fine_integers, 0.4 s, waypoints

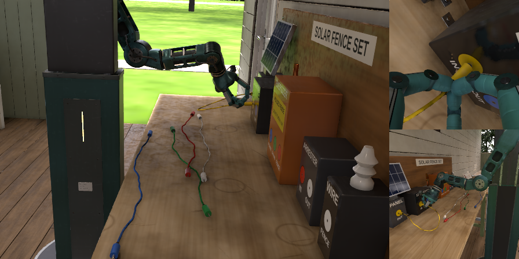R 77 -551 72, -7 -68 -73, -90 -27 34, 0, tips 0 -10 137, 4 2 134, -9 5 138. Base. Camera -1440 -303 469, 95 -4 -32, -3 -100 5
7702,-55127,7244,20432,-13252,4404,47,0,-1028,13732,424,245,13357,-904,522,13754,0,0,0

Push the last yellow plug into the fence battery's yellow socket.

7495,-56490,7544,20305,-13080,4458,843,0,773,12242,-1240,-734,11784,1407,-784,11550,-1,0,0
